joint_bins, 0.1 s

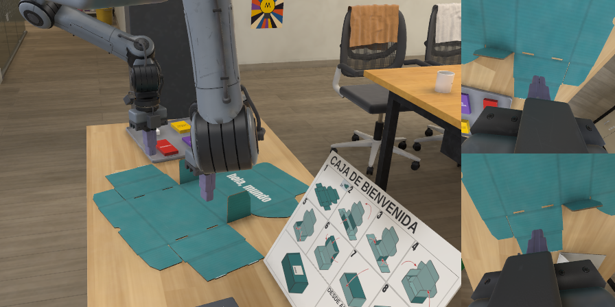R joints -10 21 -43 104 -46 -76 10, 209 -66 125, 1 5 -100, 99 -15 1, 0. L joints 11 49 -58 105 -58 -46 17, 253 233 124, -1 -5 -100, -99 15 0, 0. Torso joints 673. Base. Camera -457 -859 706, 62 66 -42, 74 -68 2

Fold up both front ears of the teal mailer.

128 141 113 135 141 131 132 1 119 140 126 134 143 130 120 14 128 128 128 128
